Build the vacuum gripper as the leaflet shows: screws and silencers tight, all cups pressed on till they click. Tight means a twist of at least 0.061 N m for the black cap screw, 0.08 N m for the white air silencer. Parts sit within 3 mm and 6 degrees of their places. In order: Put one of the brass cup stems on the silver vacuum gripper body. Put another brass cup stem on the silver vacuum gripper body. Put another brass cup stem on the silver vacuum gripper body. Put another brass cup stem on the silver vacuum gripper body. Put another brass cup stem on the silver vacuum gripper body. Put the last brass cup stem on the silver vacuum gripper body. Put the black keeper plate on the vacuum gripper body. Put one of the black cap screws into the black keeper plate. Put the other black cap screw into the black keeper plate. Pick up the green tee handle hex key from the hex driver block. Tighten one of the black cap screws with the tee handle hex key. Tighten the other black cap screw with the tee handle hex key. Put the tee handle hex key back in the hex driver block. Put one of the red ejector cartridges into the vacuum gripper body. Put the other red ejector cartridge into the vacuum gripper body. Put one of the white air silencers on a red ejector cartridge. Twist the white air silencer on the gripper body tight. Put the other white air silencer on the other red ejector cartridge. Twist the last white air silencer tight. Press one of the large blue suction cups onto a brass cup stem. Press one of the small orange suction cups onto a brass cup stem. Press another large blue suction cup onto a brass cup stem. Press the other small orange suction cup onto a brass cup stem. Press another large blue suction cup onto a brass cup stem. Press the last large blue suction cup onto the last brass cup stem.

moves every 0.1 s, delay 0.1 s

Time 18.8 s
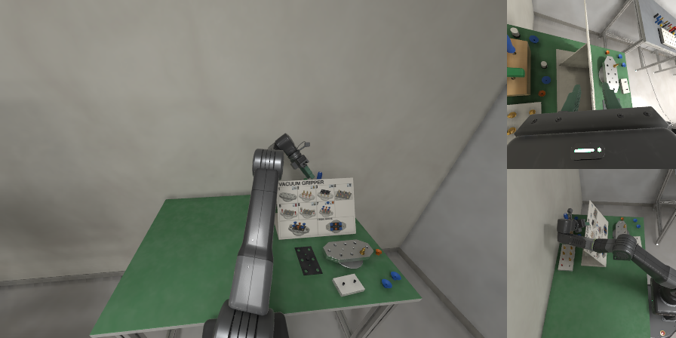C529 R572618441560571464508450414041e508564376

hold
R502501497
R505504496
R509508494
R511512493
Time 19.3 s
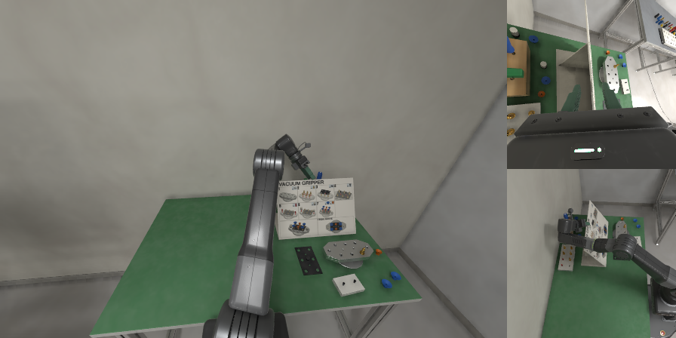C529 R573619441560572464508450414041e509564376

R512514491
R511513491
R509510493
R505506496500500500460
R502502497
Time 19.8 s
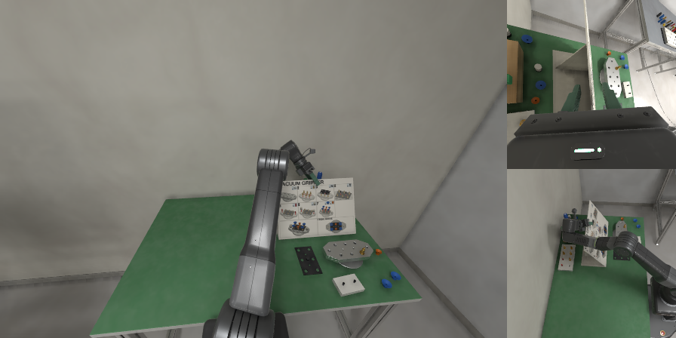C529 R580626437560572464508450414041e512564375

hold
hold
R498499499
hold
hold
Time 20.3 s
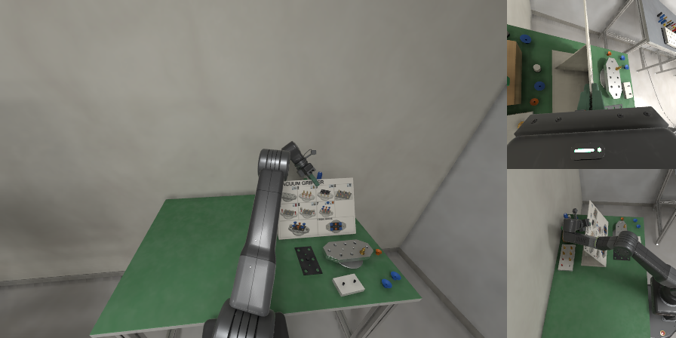C529 R580627437560572464508450414003e513564375

hold
R499498499
R498492499
R496485497
R485475492
R472470486
R457472480
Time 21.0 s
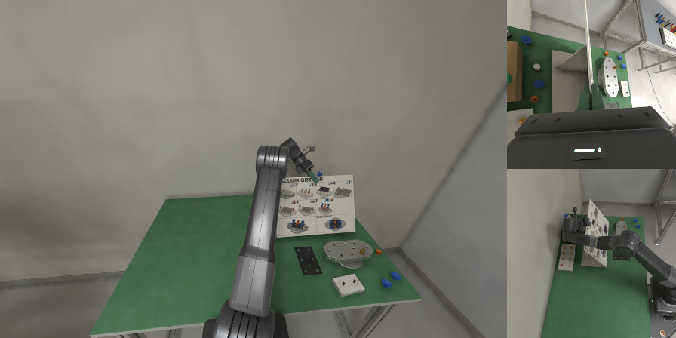C529 R576620435560572464508450414003e511560373

R448477475
R444482472
R443486472
R442490472
R441491472
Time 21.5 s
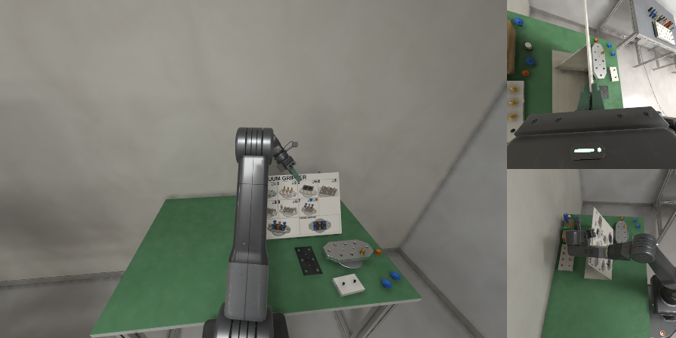C529 R548611422560572465508450414003e497541359

R442493472
R442495472
R442498472
R441500472
R442503472
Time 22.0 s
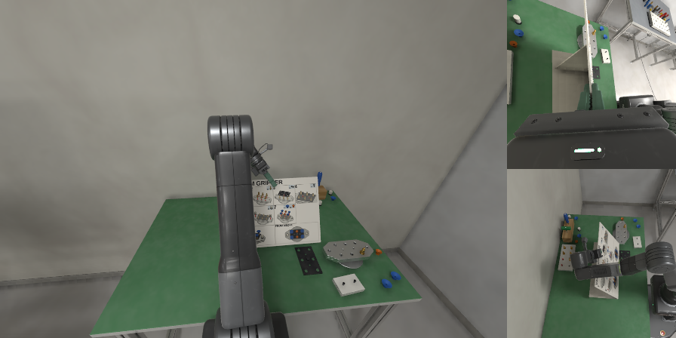C529 R517609407560572465508450414003e483530345

R442504472
R442507472
R443509472
R443511473
R443512473
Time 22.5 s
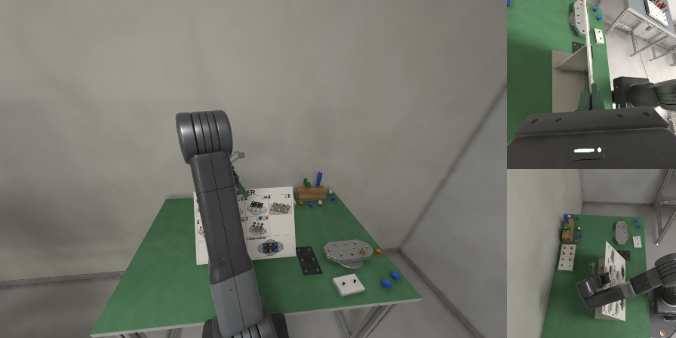C529 R486612392560572465508450414003e471526335

R444514473
R446517474
R453520478
R463522482
R478519489500500500500
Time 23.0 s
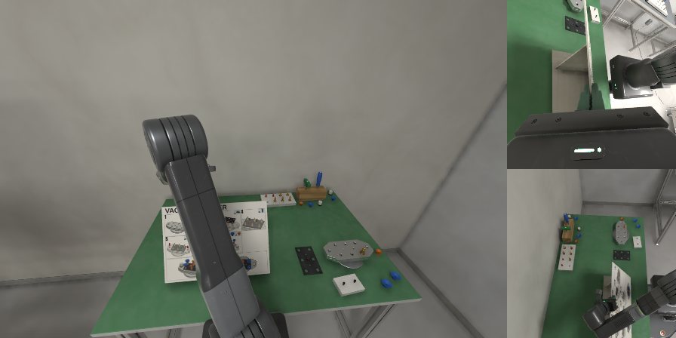C529 R459622379560572465508450414003e458528331

R491515494
R498508498
R500502499
hold
hold
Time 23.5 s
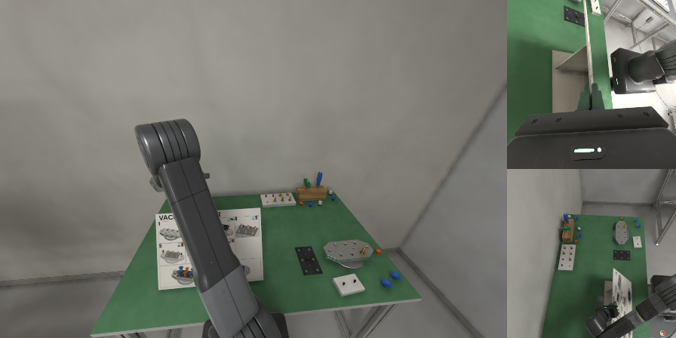C529 R454627377560572465508450414003e454531332

hold
R501500499500500500532
hold
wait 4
R501498499
R498495501
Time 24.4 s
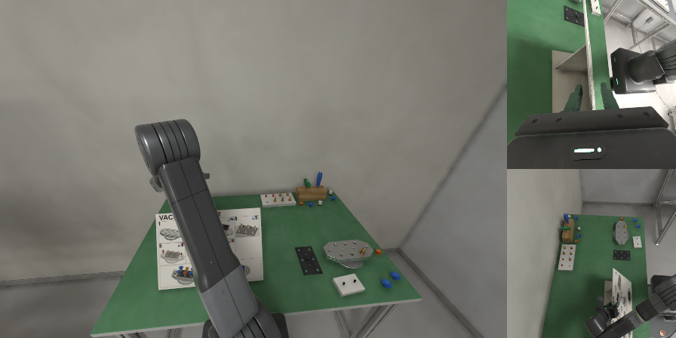C529 R454627377560572464508450414035e453531332

R494491503
R488484507
R485479509
R487482508
R492488505500500500493
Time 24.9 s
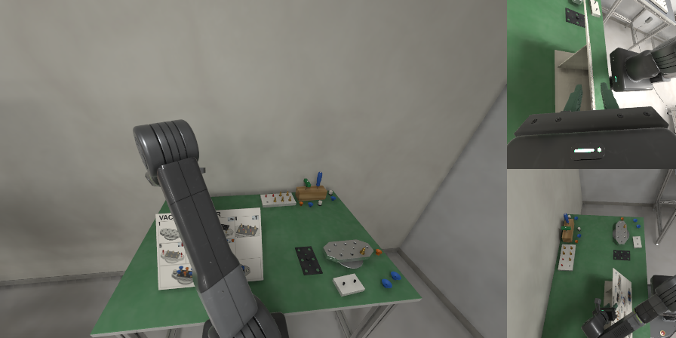C529 R449621380560572465508450414035e452531332

R498494505502501500500
R504498508504503500500
R509500515507506501500
R513500522510509502500
R515500526512511502500
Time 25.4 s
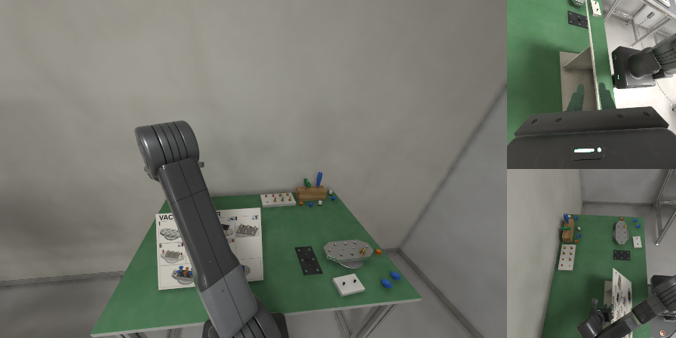C529 R448618386558574466504455411028e453532334

R516501528512511502500
R516501529512511503500
R516501529512512503500
R515500527512512503500
R514500524510511503500
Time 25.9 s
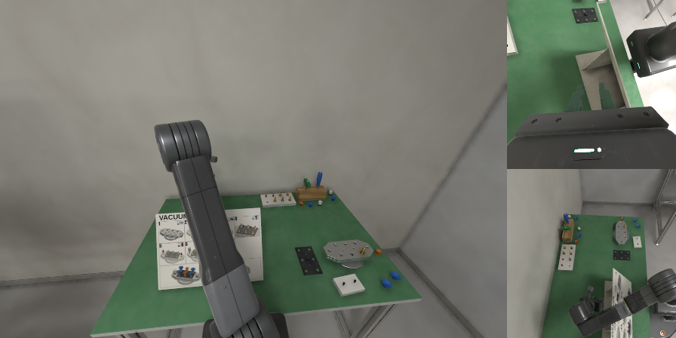C529 R456619401547583472486475404028e459533339

R511500518507507502500
R507500512504504501500
R504499506
hold
hold
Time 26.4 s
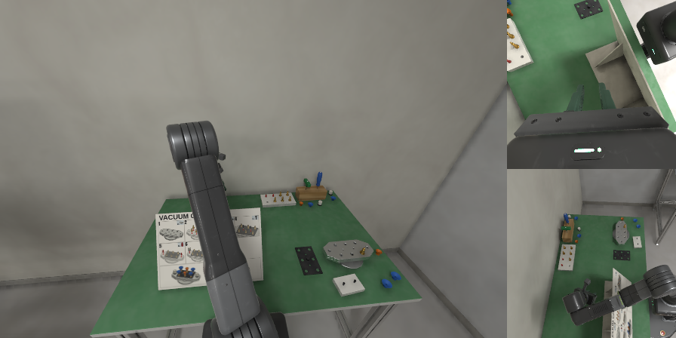C529 R460619411541588475474485404028e462534343

hold
hold
hold
R502500498
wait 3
B500497500
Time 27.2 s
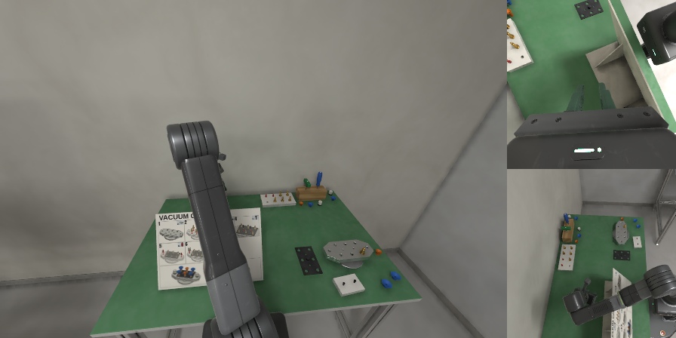C529 R461619410542588476475485404028e462534343

R501499499 B500487501
B499472502
B499458502
B499448502
B499442503
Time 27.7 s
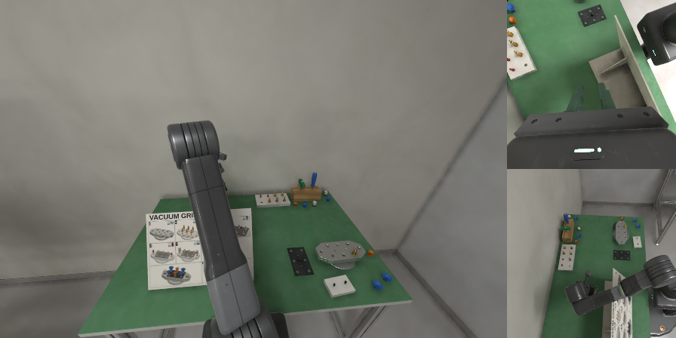C529 R462619410542588476475485404028e460534343

B499440503
B499442503
B499448503
B500457502
B500469501
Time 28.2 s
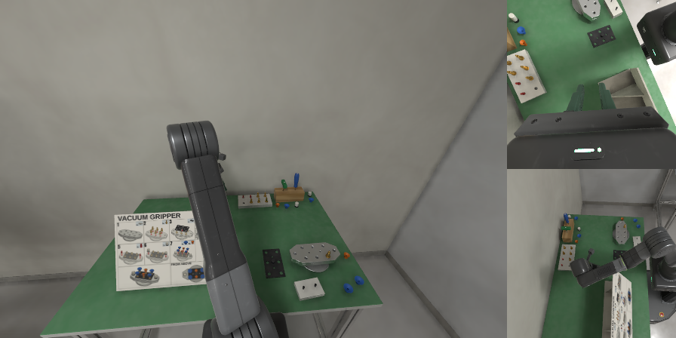C529 R461619410541588476475485404028e459534343

B500483501
hold
hold
hold
hold
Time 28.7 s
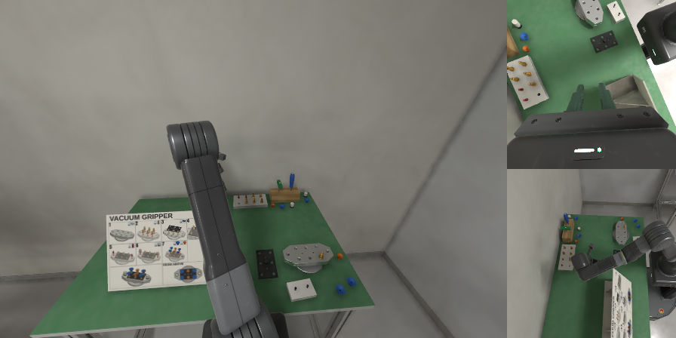C529 R461619410542588476475485404028e462534343

hold
R503503503502502501500
R505508509503504501500
R510515518506508502500
R514523527509512503500
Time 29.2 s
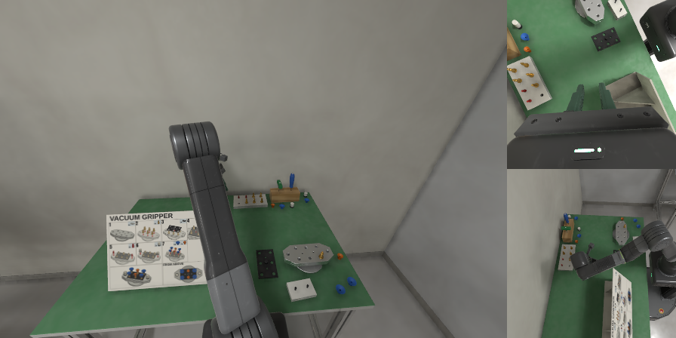C529 R462622413540589477471488405028e462534344

R517529535511515505500
R519534540512518506500
R521536543512519507500
R521536544512520507500
R521535543511520507500
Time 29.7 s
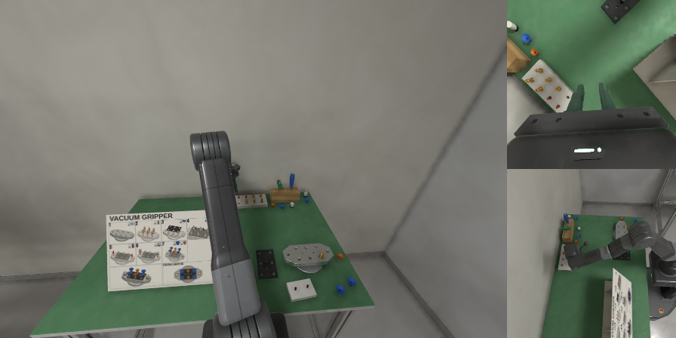C529 R472639434524596485443501418028e467544358

R521535543511520508500
R520536543510520508500
R519536542509520508500
R516533536508518508500
R513528527506514507500
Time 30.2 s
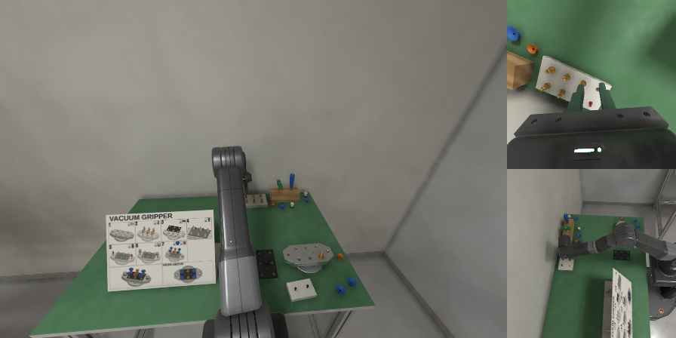C529 R482659457506600495416503446028e475561374

R508520516504509505500
R504513508502505502500
R501506503501502501500
hold
hold
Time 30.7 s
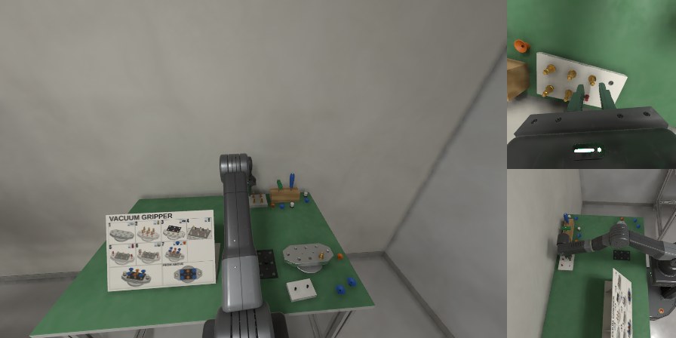C529 R485668464500600500410500457028e479570380

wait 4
R499499499
hold
hold
hold
R500504499
R500510499
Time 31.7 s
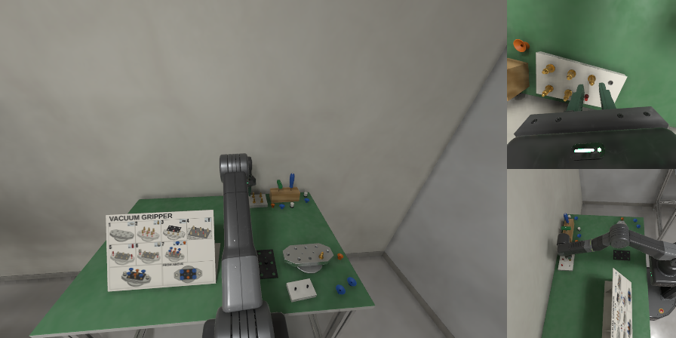C529 R484668464500600500410500457028e479570380

R499517499
R499522499
R500519499
R500512499
R500505499
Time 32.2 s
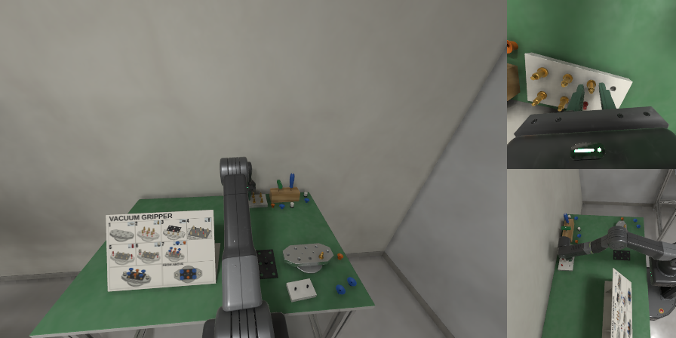C529 R484677464500600500410500457028e479574382

R500501499
hold
R500499499501500500472
hold
R500499499500500500500
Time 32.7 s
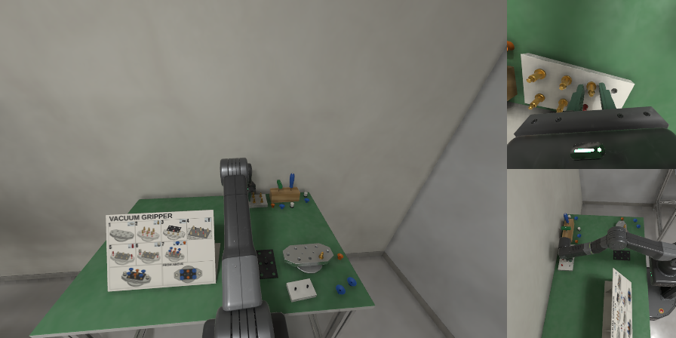C529 R484678464500600500410500457028e479575383

hold
hold
hold
R500498499
R500492499
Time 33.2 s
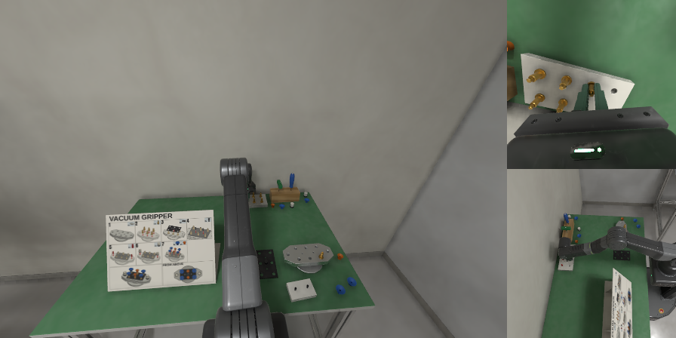C529 R484678464500600500410500457011e479575383

R501485499
R504479495
R509477488
R518480475
R526486464
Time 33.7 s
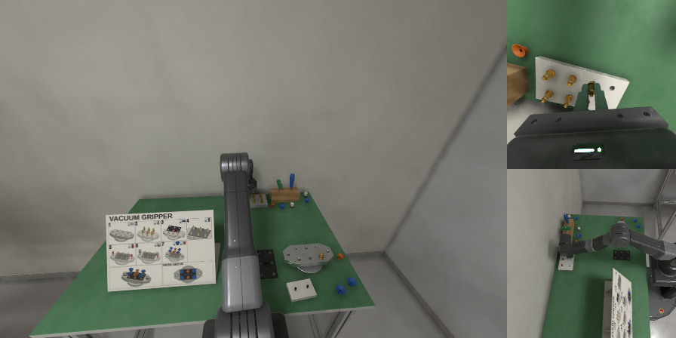C529 R487669461500600500410500457011e480569379

R531492458
R533495456
R533497455
R533497455
R533498455
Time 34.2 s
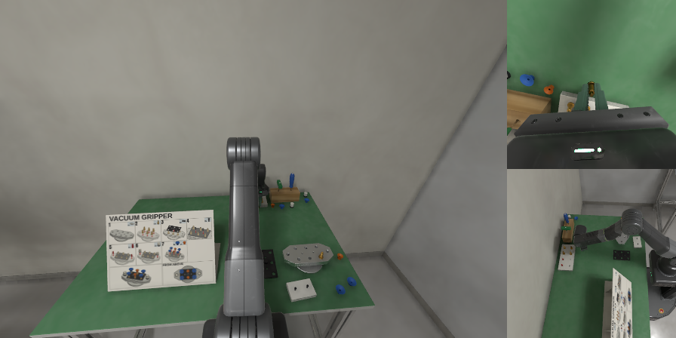C529 R504666438499600500410500457011e489551368

R533498455
R533498455
R533497455
R533497455
R533497455
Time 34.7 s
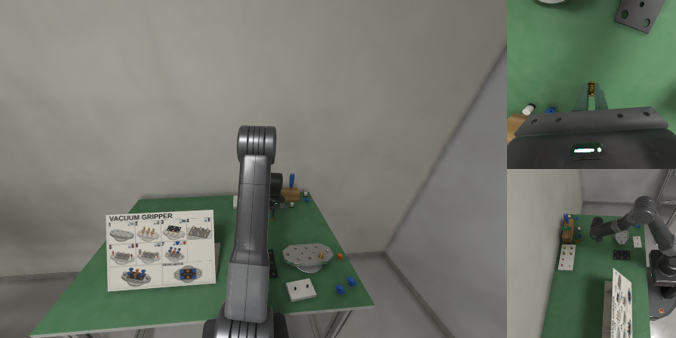C529 R522665415499600500410500457011e498539357

R533498455
R533498455
R533498455
R533497455
R532498455
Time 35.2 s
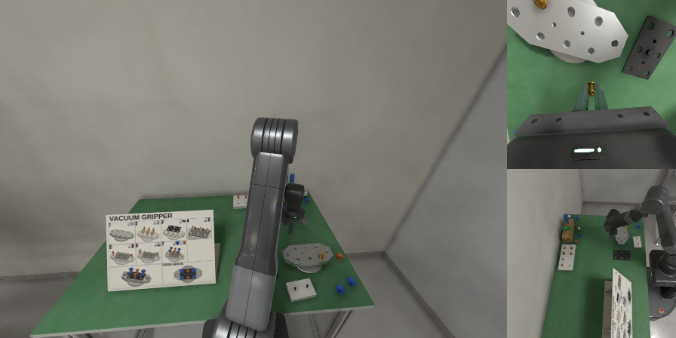C529 R541665391499600500410500457011e509532346

R532499455
R530501458
R527503463
R519506474
R510508485
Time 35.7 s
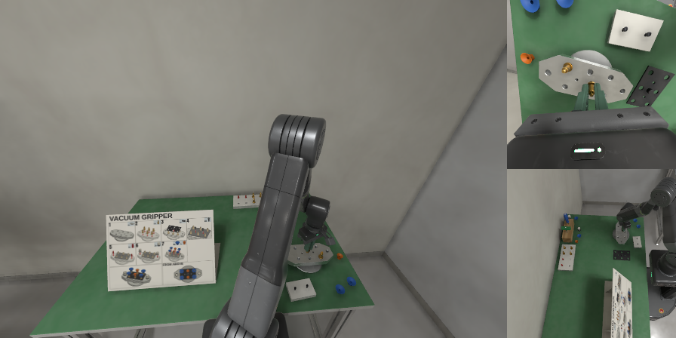C529 R557666369499600500410500457011e519529337

R503505494
hold
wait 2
R499499499
R499500499
R498502498
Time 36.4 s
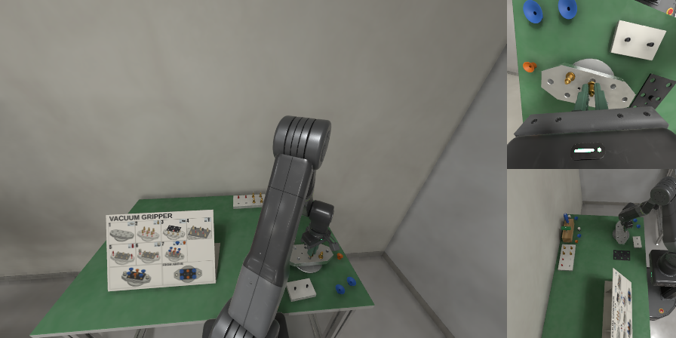C529 R559668367500600500410500457011e521530336

R497503498
R497504499
R499505499
R500505499
R499504499
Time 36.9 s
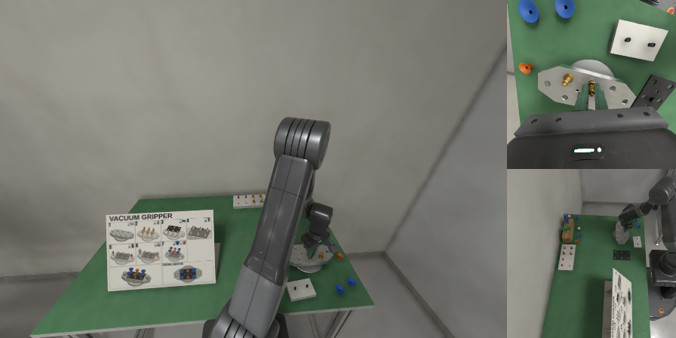C529 R558670367500600500410500457011e522531338

R499504499
R499504499
R499504499
R499503499
hold
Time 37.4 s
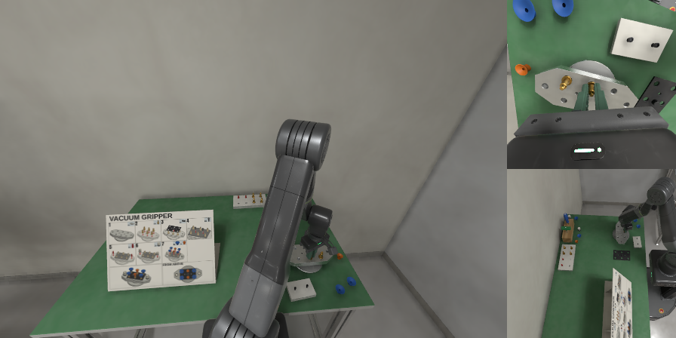C529 R558673367500600500410500457011e523532340

hold
R499499499
hold
hold
hold
R499499499500500500513
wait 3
R499497500
R499492500
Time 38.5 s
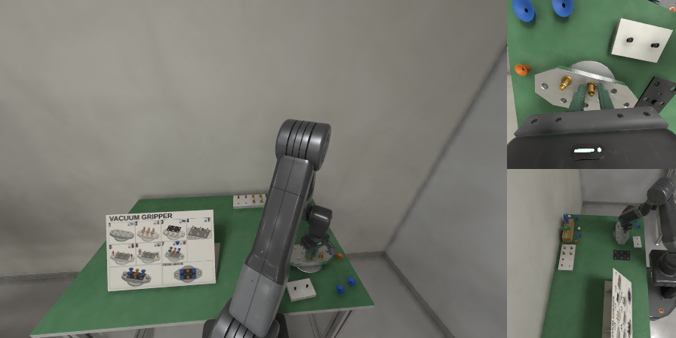C529 R558672366500600500410500457024e523532340

R499485500
R499478499
R496475504500500500505
R491479516500499500500
R485486529500497500500
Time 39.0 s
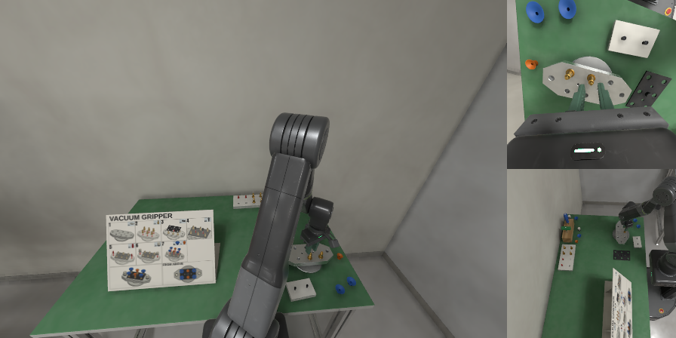C529 R557663369500600500410500457024e519528334

R480493540500496500500
R477497546500497500500
R476500547500497500500
R475501547500496500500
R476502547500496500500
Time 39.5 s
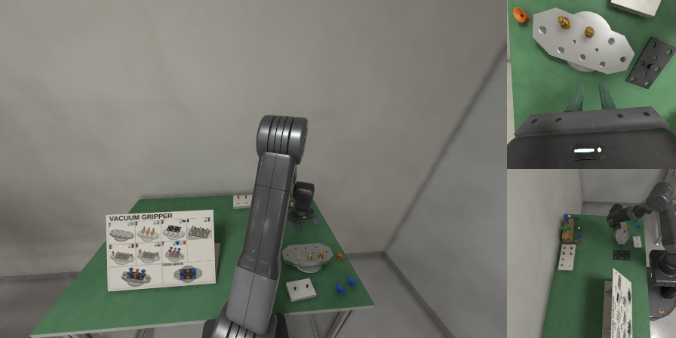C529 R546660391500600500413500451029e512530341

R476502547501497500500
R476502547501497500500
R476501547501496500500
R476501547501496500500
R476501546501497501500
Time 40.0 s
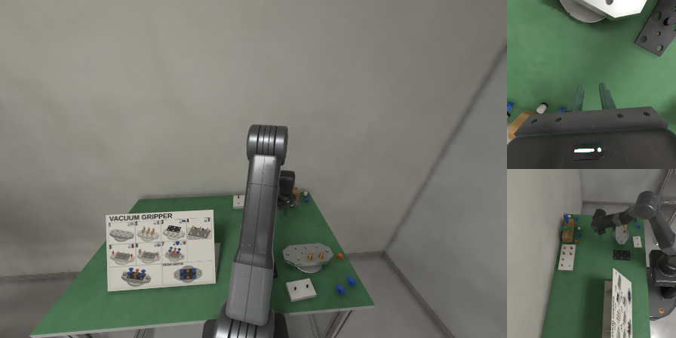C529 R533662417500600500417500445029e505538355

R477501546500497501500
R477501547500496500500
R476502547501496500500
R476502547501497500500
R477502547501497500500
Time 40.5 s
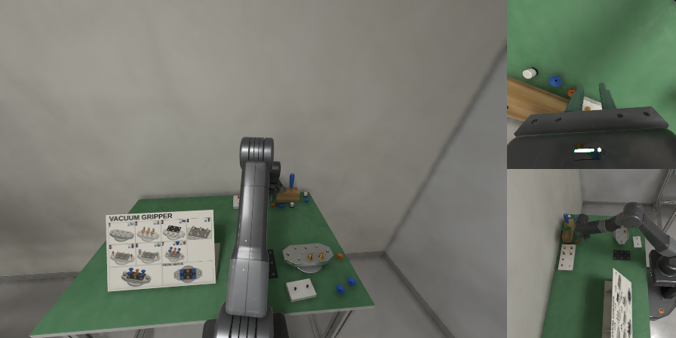C529 R520663443500600500420500440029e499551368

R477503545501496500500
R479505541501496500500
R483507534
R489509521500499500500
R494507510500499500500
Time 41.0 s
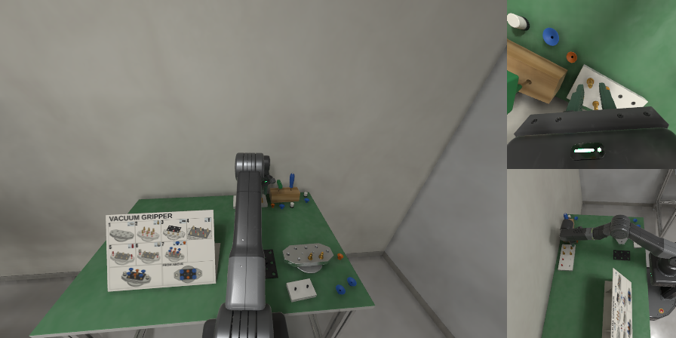C529 R510666465500600500424500435029e493569380

R498503503
hold
hold
hold
R500504499
R500510499
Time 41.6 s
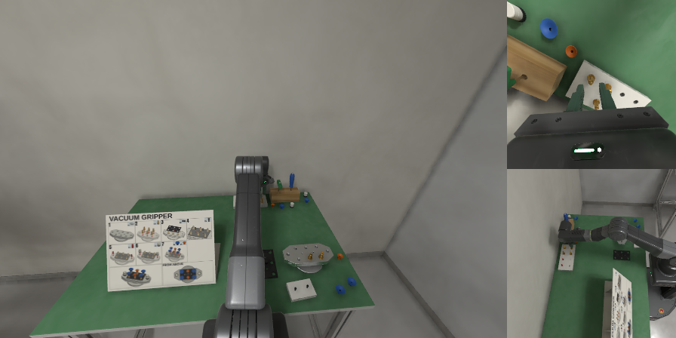C529 R509668467500600500424500435029e492573383

R500518499
R500522499
R500519499
R500512499
R500505499
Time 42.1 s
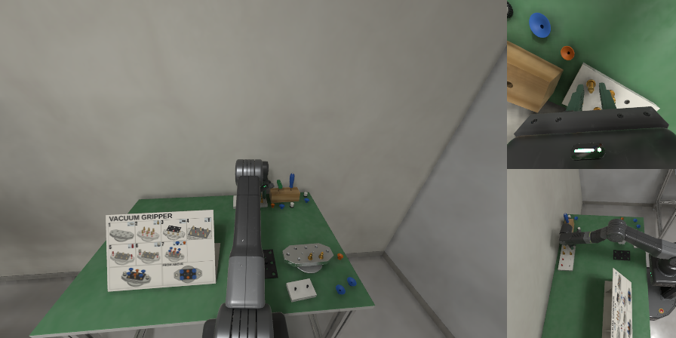C529 R509677467500600500424500435029e492578385

R500501499
hold
R500499499500500500471
hold
hold
hold
